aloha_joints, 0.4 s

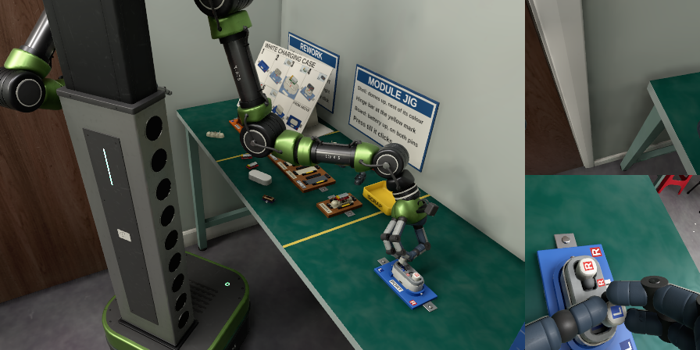R joints 91 11 89 -13 -62 118, -57 -763 867, -74 -18 -65, -55 72 43, 5, tips 0 -12 129, 12 5 129, -12 15 130. L joints 1 -59 141 30 -21 81, 304 267 949, 67 47 -57, 58 -82 0, 126, tips 0 75 145, 12 -74 147, -12 -74 147. Torso joints 645. Base. Camera -815 -770 1551, 75 37 -55, 45 -89 1
[0.017, -1.023, 2.460, 0.518, -0.374, 1.419, 1.00, 0.000, 0.075, 0.145, 0.012, -0.074, 0.147, -0.012, -0.074, 0.147, 1.596, 0.185, 1.549, -0.219, -1.079, 2.064, 0.04, 0.000, -0.012, 0.129, 0.012, 0.005, 0.129, -0.012, 0.015, 0.130, 0.645, 0.000, 0.000, 0.000]

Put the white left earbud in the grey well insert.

[0.015, -1.023, 2.460, 0.515, -0.373, 1.422, 1.00, 0.000, 0.075, 0.145, 0.012, -0.074, 0.147, -0.012, -0.074, 0.147, 1.619, 0.149, 1.586, -0.118, -1.027, 1.966, 0.00, 0.000, -0.010, 0.128, 0.012, 0.005, 0.129, -0.012, 0.010, 0.128, 0.645, 0.000, 0.000, 0.000]
